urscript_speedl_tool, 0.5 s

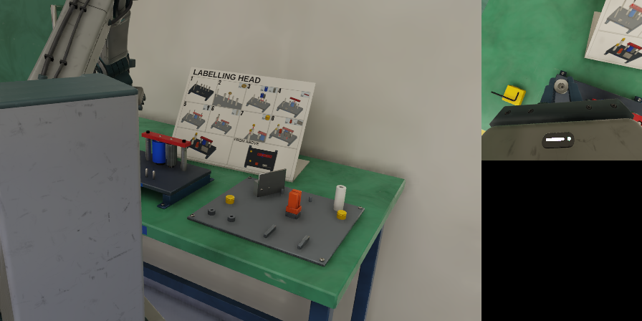R -302 366 1235, 5 83 55, 99 0 -10, 23. Base. Camera 497, 2 36 93, 100 -5 0

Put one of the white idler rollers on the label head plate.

speedl(in_tool([-0.053, 0.000, 0.080, 0.00, 0.00, 0.00]), a=5)
rq_move(255)
set_base([0.000, 0.000, 0.000])
